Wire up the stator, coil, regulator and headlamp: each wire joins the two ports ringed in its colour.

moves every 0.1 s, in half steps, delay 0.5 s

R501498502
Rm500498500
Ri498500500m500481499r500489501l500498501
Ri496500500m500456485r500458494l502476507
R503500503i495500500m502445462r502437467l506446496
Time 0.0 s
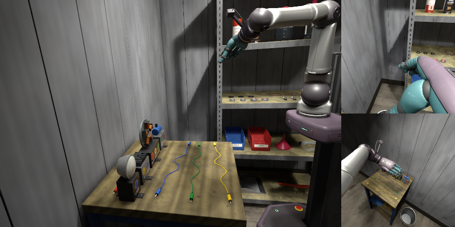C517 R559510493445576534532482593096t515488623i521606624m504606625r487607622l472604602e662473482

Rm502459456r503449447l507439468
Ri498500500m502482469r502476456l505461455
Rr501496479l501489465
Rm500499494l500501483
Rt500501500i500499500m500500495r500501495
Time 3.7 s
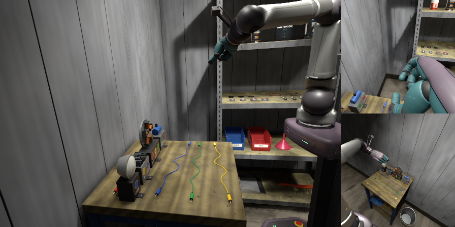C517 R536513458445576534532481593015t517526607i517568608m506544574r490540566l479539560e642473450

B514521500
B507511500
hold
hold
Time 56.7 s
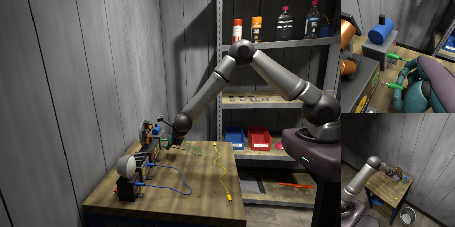C517 R488616484456589510522500598001t518535606i520556608m506545563r490543556l478542551e567505451

R487494501496512484500
R487492501496514482500
R487494503495512486500
R485496502
R487498503
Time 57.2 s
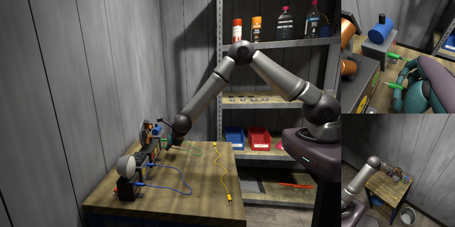C517 R488616484457590510523500597001t518535606i520556608m506545563r490543556l478542551e567506452

R489498501
hold
hold
Rt502513493i501489494
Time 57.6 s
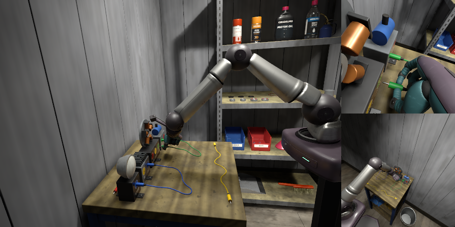C517 R486615484466593511530499595001t518535606i520556608m506545563r490543556l478542551e564510453

Rt502515492i501487493
R499498502t503517490i502485491
Rt503519488i502483489
R498498501t503522486i503481487
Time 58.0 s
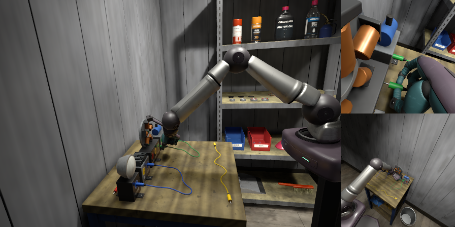C517 R484615485467594511531500595001t518535606i520556608m506545563r490543556l478542551e563512453

R493496504
R490494506
R488494505
R488496505
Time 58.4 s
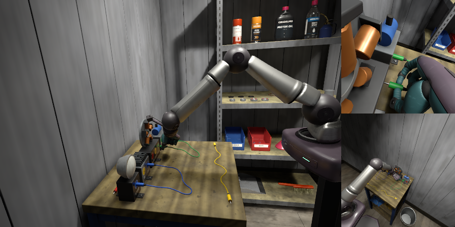C517 R484615485467594511531500595000t518535606i519556608m506545563r490543556l478542551e563512453

hold
R493496502
R491496502
R489496503
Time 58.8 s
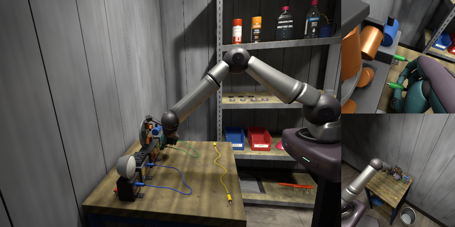C517 R483615485467594511531500595000t517535606i519556608m506545563r490543556l478542551e563512453

R487496503
R485496502
R483496502
R481496503
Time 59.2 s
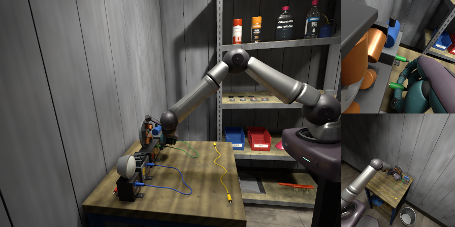C517 R483615485467594511531500595000t516535606i519556608m506545563r490543556l478542551e563513454

R479496502
R483496502
Rt505520487i504481486
hold
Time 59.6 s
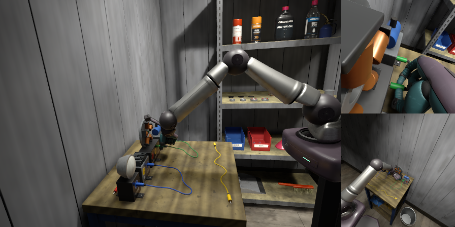C517 R482615485467594511531499595000t515536606i519556608m506545563r490543556l478542551e562514454

hold
hold
R494496500
R500496500
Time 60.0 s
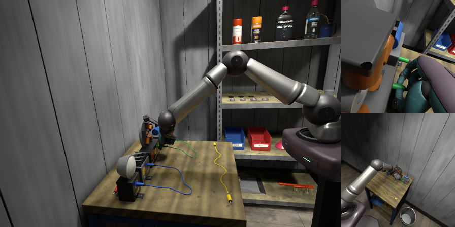C517 R481615485468594511531500595000t514536606i519556608m506545563r490543556l478542551e561515454

R504498499
R509498498
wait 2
Rt504517490i503484489
Rt503512493i502488492m500501499r500501499l500500499
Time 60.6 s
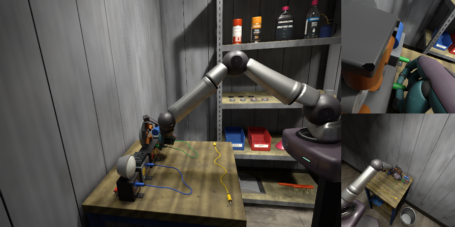C517 R480615485467594511531500595000t514536605i519556608m506545563r490543556l478542551e561515454

Rt503511494i502489493
Rt503513492i502487491
Rt501507496i501493496
Rt500501500i500499500m500499501r500499500l500500501
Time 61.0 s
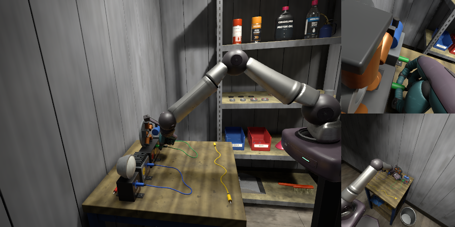C517 R481615485467594511531500595000t515536606i519556608m506545563r490543556l478542551e562514454

R502498501t499498500i499502500
Rt500496501i500504500
Rt500493500i499508499m500499503r500499502l501499502
Rt501493500i499508499m500499506r500499504l501499503
Rt502498500i499504500r500498508l501498505
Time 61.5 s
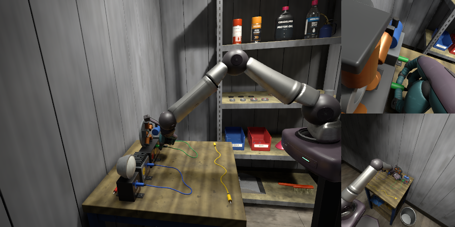C517 R481615485467594511531500595001t516535606i519556608m506546562r490544555l478542550e562513454

Rm500500506l500499503
Rt501502500m500500506r500500504l501498503
Rr500500502l501499503
R504492499m500500503r500500502l501499503
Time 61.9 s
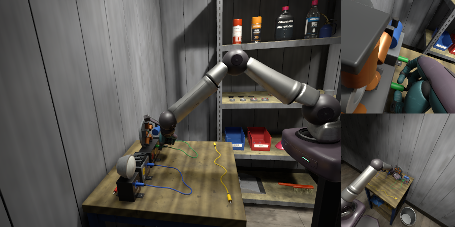C517 R481615485467594511531500595009t515529606i518563608m506544564r490542556l478541552e562514454

R511482497500504500500
R526470497501512502500t500499500i500501500r500500502l500500502
R546460498501520502500
R569458504501528502500t500498500i500502500
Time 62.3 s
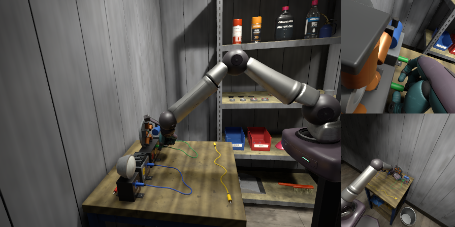C517 R481615485467594511531500595011t517529606i518565608m506544572r490541563l478539556e562514454

R594466511501536502500
R613480520501542502500
R626494526503546505500
R633504530503548505500
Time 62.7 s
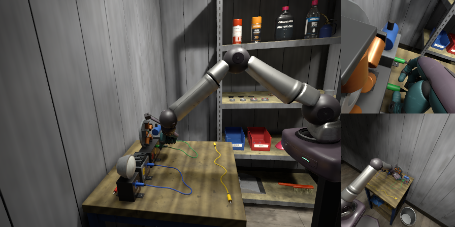C517 R483612485467594512534500594011t517529606i518565608m506544574r490541566l479539559e563512453

R636508533503550503500
R636510533503550503500
R636510533503548503500
R637510531503548503500t500499500e526476503
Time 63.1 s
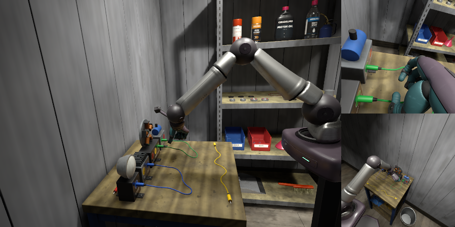C517 R499607487468593520553500585013t517527606i518567608m506544574r490541566l479539560e569504453

R632512532504548501500
R621518529504548501500
R603530526504546501500
R577542521504542501500
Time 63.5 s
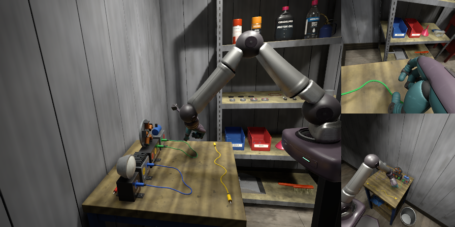C517 R521608493473591530574500567013t517527606i518567608m506544574r490541566l479539560e575498454

R550550516504538501500
R524548511504530501500
R511540507502522501500
R503526503
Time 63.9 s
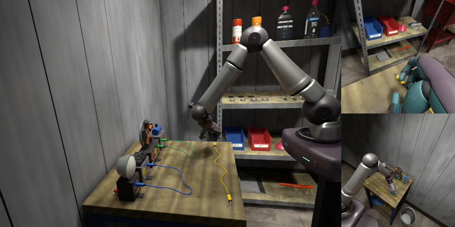C517 R543611498481590539590500544014t517527606i518567608m506544574r490541566l479539560e579495455

R502514501500506500500
hold
hold
hold
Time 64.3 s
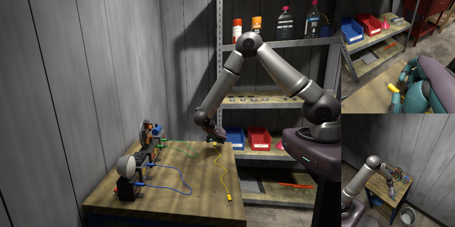C517 R551619501489589544597500525014t517527606i518567608m506544574r490541566l479539560e576499458

hold
hold
R503506505500498500500
R504514507
